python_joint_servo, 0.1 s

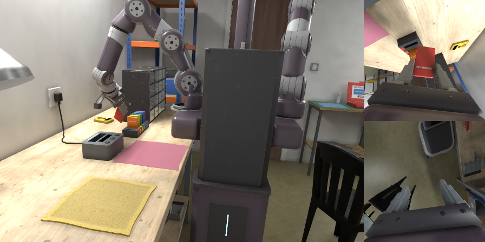R joints 14 13 9 134 -1 29 -5, 299 -251 281, -9 1 -100, 13 99 0, 76. L joints 103 26 11 121 -122 -52 -4, 139 509 299, 69 1 -72, 37 85 37, 51. Torso joints 772. Base. Camera -919 48 562, 95 15 -27, 17 -98 4
right.servo_j([0.247, 0.220, 0.165, 2.341, -0.022, 0.505, -0.096])
right.gripper.move(0.076)
left.servo_j([1.805, 0.450, 0.191, 2.110, -2.124, -0.916, -0.074])
left.gripper.move(0.051)
torso.move(0.772)
base.move(0.000, 0.000, 0.000)

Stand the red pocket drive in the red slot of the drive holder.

left.servo_j([1.784, 0.455, 0.177, 2.143, -2.141, -0.910, 0.215])
left.gripper.move(0.041)
